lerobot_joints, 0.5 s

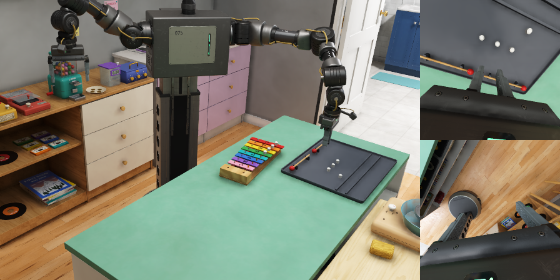R joints -1 128 1 117 -70 33 124, 350 -527 1147, 0 0 -100, 0 -100 0, 110. L joints 97 48 -121 74 -67 12 -20, 562 479 886, 0 -1 -100, 67 -74 0, 28. Torso joints 752. Base. Camera 1994 -528 1688, -85 29 -44, 30 95 5
{"right_j1.pos": -1.3, "right_j2.pos": 128.1, "right_j3.pos": 1.1, "right_j4.pos": 117.3, "right_j5.pos": -69.7, "right_j6.pos": 33.0, "right_j7.pos": 124.2, "right_grip.pos": 100, "left_j1.pos": 97.2, "left_j2.pos": 47.6, "left_j3.pos": -120.9, "left_j4.pos": 74.3, "left_j5.pos": -66.6, "left_j6.pos": 11.7, "left_j7.pos": -19.9, "left_grip.pos": 25, "t1.pos": 751.7, "forward.pos": 0.0, "left.pos": 0.0, "turn_left.pos": 0.0}

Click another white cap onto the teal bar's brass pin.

{"right_j1.pos": -1.2, "right_j2.pos": 128.2, "right_j3.pos": 1.0, "right_j4.pos": 117.2, "right_j5.pos": -69.8, "right_j6.pos": 33.2, "right_j7.pos": 124.0, "right_grip.pos": 100, "left_j1.pos": 90.3, "left_j2.pos": 44.8, "left_j3.pos": -123.1, "left_j4.pos": 54.8, "left_j5.pos": -62.2, "left_j6.pos": 18.4, "left_j7.pos": -33.1, "left_grip.pos": 25, "t1.pos": 750.6, "forward.pos": 0.0, "left.pos": 0.0, "turn_left.pos": 0.0}
